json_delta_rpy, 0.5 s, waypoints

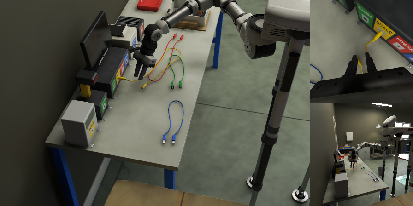R 765 53 67, 23 36 -90, 84 -54 0, 24. Base. Camera 203 1445 1314, 24 -68 -69, -95 -31 -2

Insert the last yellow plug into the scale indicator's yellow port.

{"arm": {"position": {"x": -21.8, "y": -6.3, "z": -9.2}, "rotation": {"roll": 0.6, "pitch": -0.1, "yaw": 20.2}}}
